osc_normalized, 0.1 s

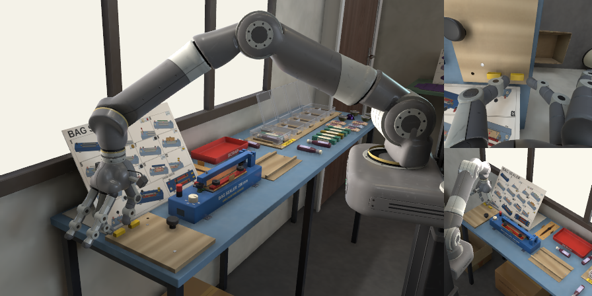R 720 193 39, 0 0 -100, 29 96 0, 34, tips 0 -29 176, 30 123 159, 0 28 179, -30 125 157. Base. Camera 196 1032 595, 27 -90 -34, -96 -29 3

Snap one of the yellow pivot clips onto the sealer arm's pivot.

[-0.002, 0.000, -0.032, 0.000, 0.000, 0.000, 0.56, 0.000, 0.000, 0.000, 0.000, 0.000, 0.000, 0.000, -0.007, 0.000, 0.000, 0.000, 0.000, 0.000, 0.000, 0.000]
